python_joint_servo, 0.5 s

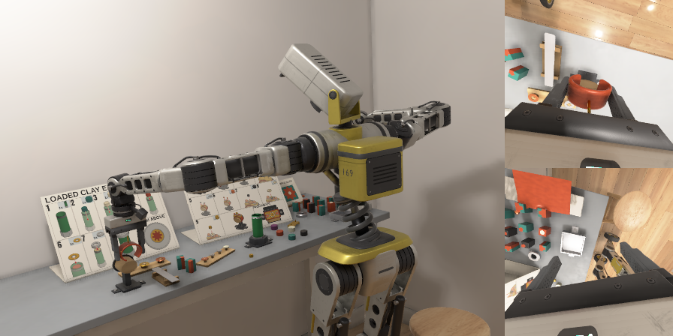R joints 128 79 -124 124 -83 89 -80, 340 -330 195, 0 0 -100, -84 -54 0, 110. L joints 85 101 -93 76 93 -82 -19, 261 659 125, 0 0 -100, -12 99 0, 68. Torso joints 467. Base. Camera -1178 1025 645, 85 -48 -20, -50 -86 -8
right.servo_j([2.234, 1.377, -2.170, 2.163, -1.445, 1.546, -1.394])
right.gripper.move(0.110)
left.servo_j([1.475, 1.764, -1.627, 1.325, 1.624, -1.430, -0.326])
left.gripper.move(0.068)
torso.move(0.467)
base.move(0.000, 0.000, 0.000)

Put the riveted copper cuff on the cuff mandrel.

right.servo_j([2.234, 1.379, -2.170, 2.164, -1.445, 1.546, -1.394])
left.servo_j([1.410, 1.760, -1.760, 1.322, 1.690, -1.245, -0.341])
left.gripper.move(0.064)
